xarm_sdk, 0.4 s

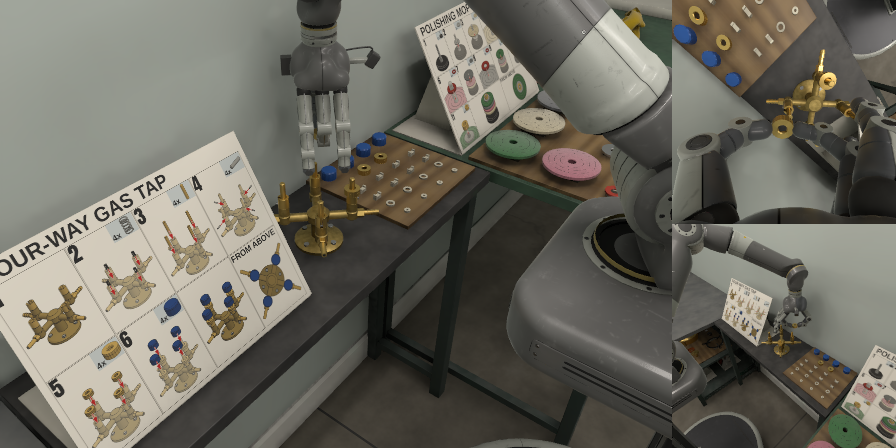R 629 -80 183, -1 1 -100, -70 71 1, 24, tips 0 -27 157, 30 95 176, 0 21 160, -30 100 174. Base. Camera 8 666 727, 49 -62 -61, -79 -62 0
arm.set_servo_cartesian([629.2, -80.5, 183.1, 179.4, 0.0, -135.6])
arm.set_gripper_position(133)
arm.move_thumb(0.0, -26.5, 157.4)
arm.move_index(30.3, 95.0, 175.7)
arm.move_middle(0.0, 20.6, 159.8)
arm.move_ring(-30.3, 100.4, 174.3)
base.move(0.0, 0.0, 0.0)

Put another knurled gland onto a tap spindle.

arm.set_servo_cartesian([629.2, -62.5, 183.6, 179.2, 0.1, -135.6])
arm.set_gripper_position(50)
arm.move_thumb(0.0, -21.8, 155.5)
arm.move_index(30.3, 94.6, 175.9)
arm.move_middle(0.0, 13.4, 156.9)
arm.move_ring(-30.3, 100.1, 174.5)
